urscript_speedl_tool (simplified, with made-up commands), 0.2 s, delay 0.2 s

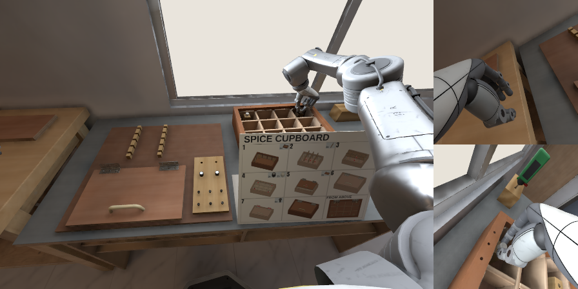R 421 492 712, 0 100 0, 100 0 10, 2, tips 17 38 134, 17 64 135, 7 49 68, -11 46 60. L -632 362 299, 0 100 0, 31 0 -95, 24, tips 15 -30 134, 26 -70 135, 6 -70 136, -11 -44 71. Base. Head -13 46. Camera 584, 0 72 69, 100 0 0

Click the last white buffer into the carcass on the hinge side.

right: speedl(in_tool([-0.002, 0.001, -0.002, 0.00, 0.00, 0.00]), a=5)
right: rq_move(255)
right: set_thumb([-0.005, 0.001, -0.005])
right: set_index([0.000, 0.000, 0.000])
right: set_middle([0.000, 0.000, 0.000])
right: set_ring([0.000, 0.000, 0.000])
left: speedl(in_tool([0.000, 0.002, -0.001, 0.00, 0.00, 0.00]), a=5)
left: rq_move(196)
left: set_thumb([0.000, 0.000, 0.000])
left: set_index([0.000, 0.000, 0.000])
left: set_middle([0.000, 0.000, 0.000])
left: set_ring([0.000, 0.000, 0.000])
set_base([0.000, 0.000, 0.00])
set_head([0.00, 0.00])
